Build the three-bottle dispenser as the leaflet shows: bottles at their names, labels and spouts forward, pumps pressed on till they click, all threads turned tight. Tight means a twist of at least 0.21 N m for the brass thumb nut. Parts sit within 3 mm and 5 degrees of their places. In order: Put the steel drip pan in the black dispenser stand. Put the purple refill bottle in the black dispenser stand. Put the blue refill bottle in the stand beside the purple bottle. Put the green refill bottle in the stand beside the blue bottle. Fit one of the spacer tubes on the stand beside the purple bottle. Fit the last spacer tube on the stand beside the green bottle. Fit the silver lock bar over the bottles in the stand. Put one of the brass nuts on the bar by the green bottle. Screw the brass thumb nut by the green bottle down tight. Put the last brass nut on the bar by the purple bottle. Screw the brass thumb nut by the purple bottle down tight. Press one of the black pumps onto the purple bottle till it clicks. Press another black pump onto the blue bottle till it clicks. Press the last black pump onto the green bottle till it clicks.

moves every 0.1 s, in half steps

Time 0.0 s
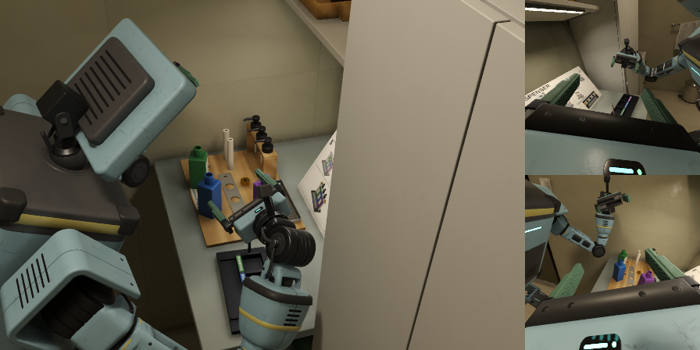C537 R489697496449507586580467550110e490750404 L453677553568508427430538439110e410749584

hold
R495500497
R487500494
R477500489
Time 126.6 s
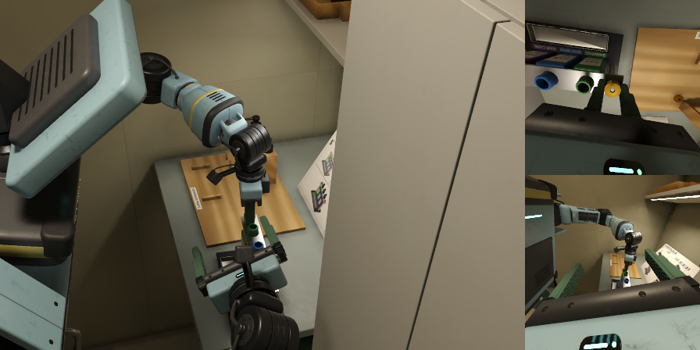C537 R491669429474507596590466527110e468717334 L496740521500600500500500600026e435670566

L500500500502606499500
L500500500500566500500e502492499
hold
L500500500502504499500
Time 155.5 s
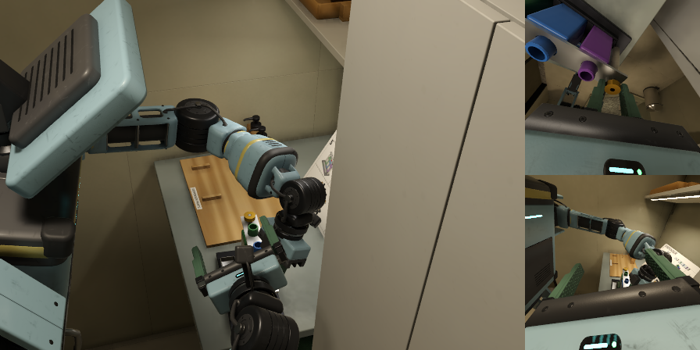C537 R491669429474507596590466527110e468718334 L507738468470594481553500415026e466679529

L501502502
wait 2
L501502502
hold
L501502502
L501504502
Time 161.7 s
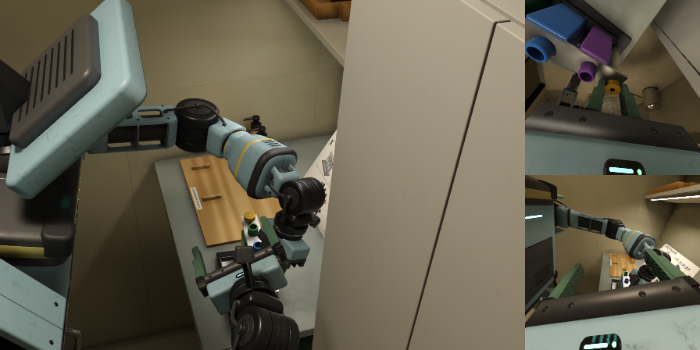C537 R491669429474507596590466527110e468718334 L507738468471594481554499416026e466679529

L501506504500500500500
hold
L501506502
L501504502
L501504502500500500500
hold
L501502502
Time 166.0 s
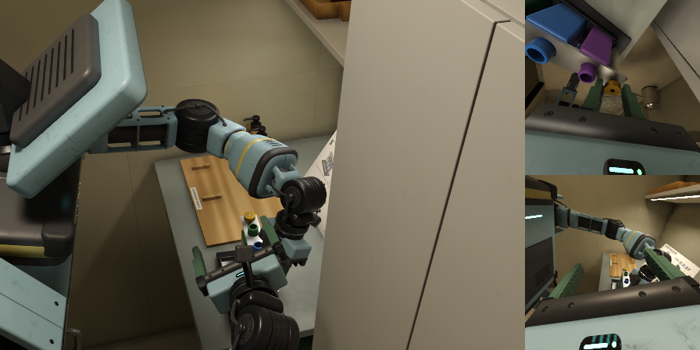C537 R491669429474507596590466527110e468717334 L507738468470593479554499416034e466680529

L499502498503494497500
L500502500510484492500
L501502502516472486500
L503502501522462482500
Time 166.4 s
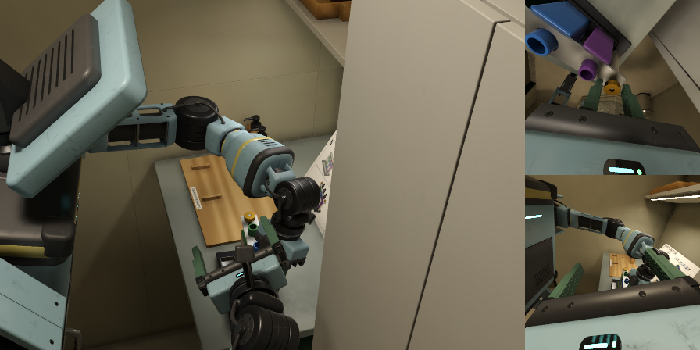C537 R491669429474507596590466527110e468718334 L507739468478596483564501423034e465678531

L502502499523458480500
L500502500525456479500
L501502502522462482500
L501502502515472487500
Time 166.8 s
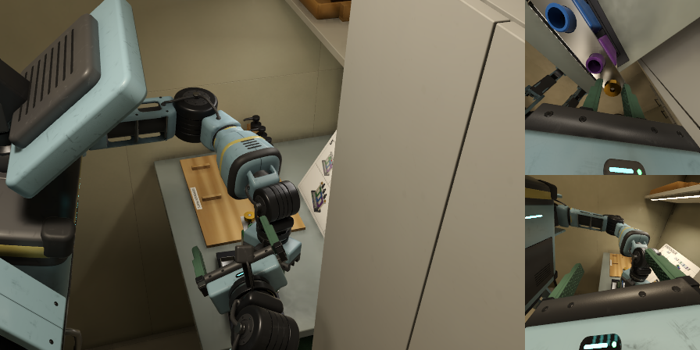C537 R491669429474507596590466527110e468718334 L507739468495600495583502444034e465674532

L501500502508484493500
L500500500504494499500
hold
L500500500500500500500
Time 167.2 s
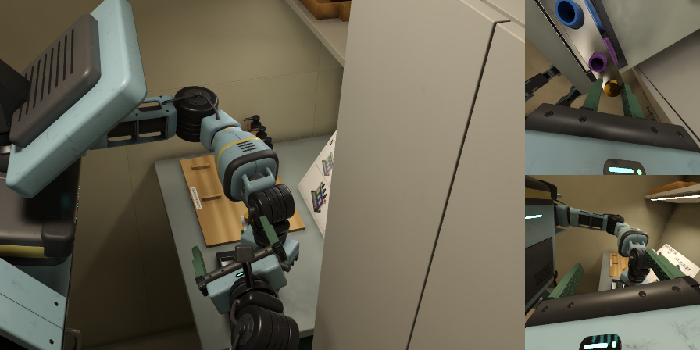C537 R491669429474507596590466527110e468718334 L507739468499600500588501453034e466673531

hold
L500500500500474500500
L502500499500440500500
L502502499500422500500
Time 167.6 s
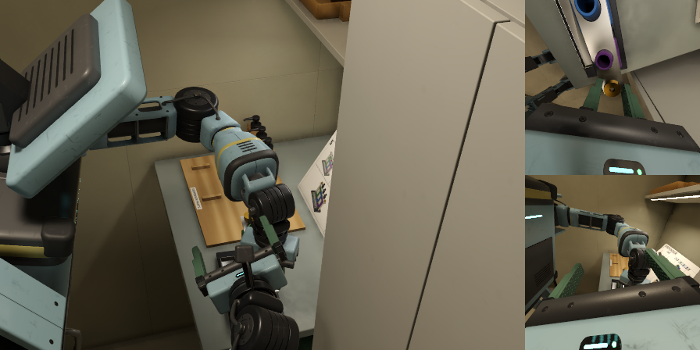C537 R491669429474507596590466527110e468718334 L508739468500600500598501481034e466673531

L500502500500420500466
L500500500500476500500
L500498500500554500500
L500500500500600500500
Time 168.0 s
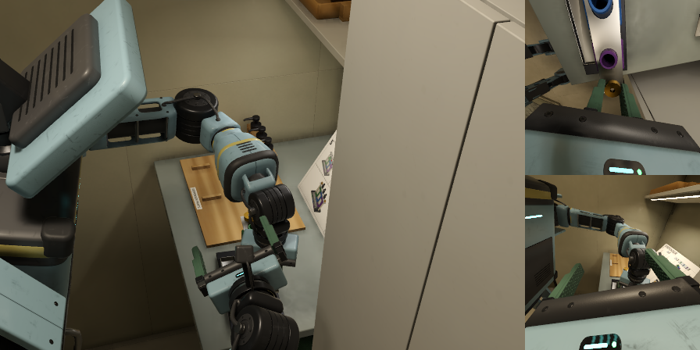C537 R491669429474507596590466527110e468718334 L507739468499600500597501476026e466674531

L500500500500614500500e502488499
L500500500500614500500
L503500501500614500500
L502500499500614500500
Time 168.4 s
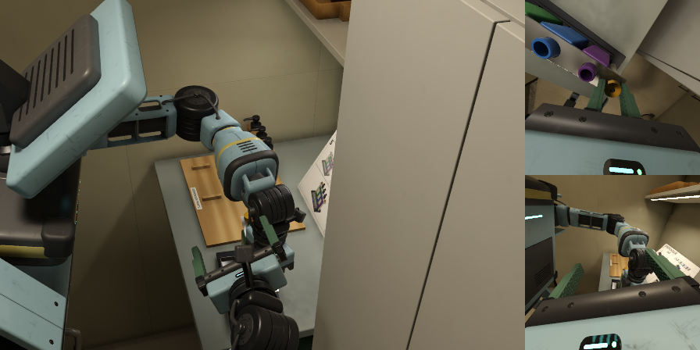C537 R491669429474507596590466527110e468718334 L507739468499600500545501411026e466673531

L502500499500614500500
L502500499500614500500
L502500499500614500500
L502500499500614500500
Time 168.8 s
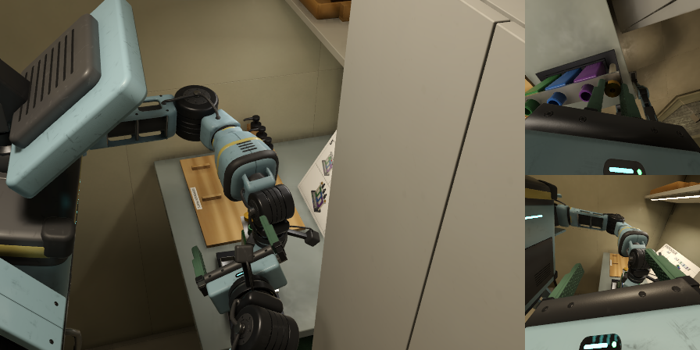C537 R491669429474507596590466527110e468718334 L507739468499600500461500408026e466672531

L502500499500612500500e501490497
L502500499500612500500
L502500499500614500500
L502500499500614500500
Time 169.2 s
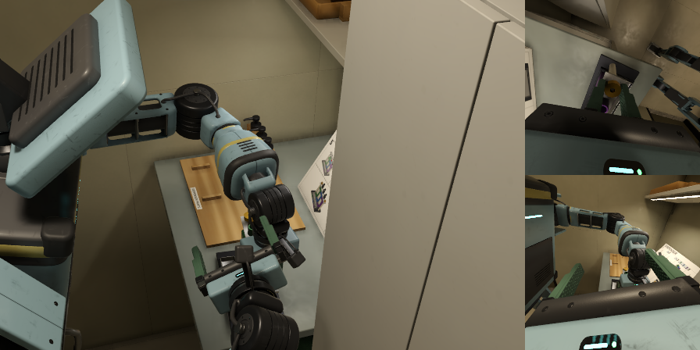C537 R491669429474507596590466527110e468718334 L507739468499600500408500460026e466671531

L502500499500614500500
L502500499500614500500
L501500497500614500500
L501500497500614500500
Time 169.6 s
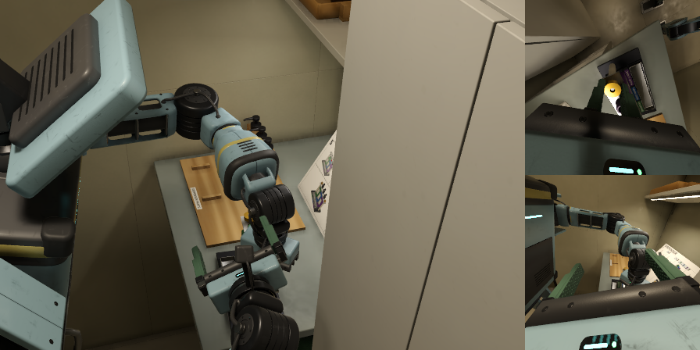C537 R491669429474507596590466527110e468718334 L507739468499600500410499544026e466671531

L499500498500614500500e501492497
L500500500500614500500
L500500500500614500500
L500500500500614500500
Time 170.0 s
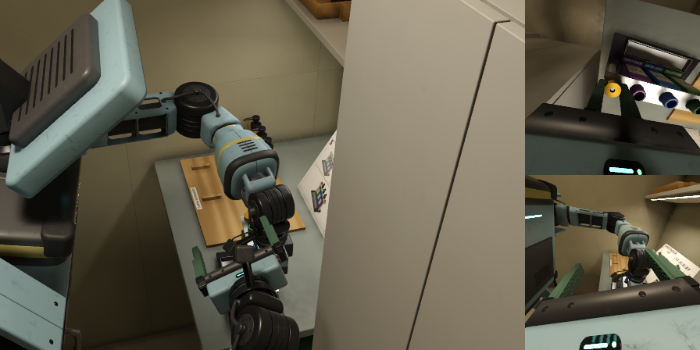C537 R491669429474507596590466527110e468717334 L508739468500600500475500597026e466670531

L500500500500612500500
L500500500500614500500
L500500500500612500500
L500500500500578500500
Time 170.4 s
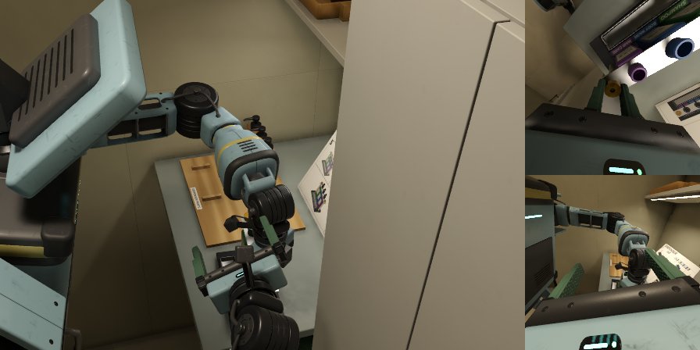C537 R491669429474507596590466527110e468717334 L508739468500600500563500578026e466670531

L500500500500534500500
hold
hold
L500498500500452500510e501494497
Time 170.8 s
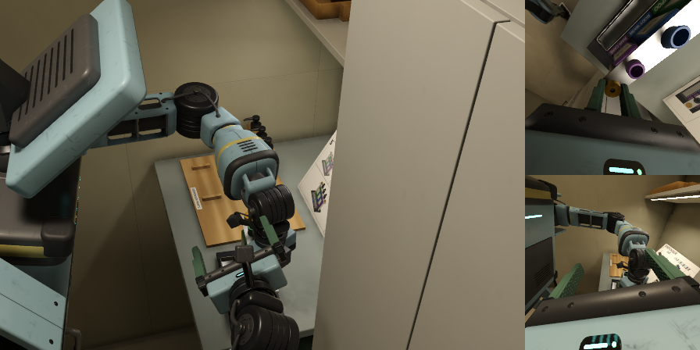C537 R491669429474507596590466527110e468717334 L508739468500600500565500576026e466671531

L500498500500402500508
L500500500500386500500
L500502500500386500500
L500500500500388500500
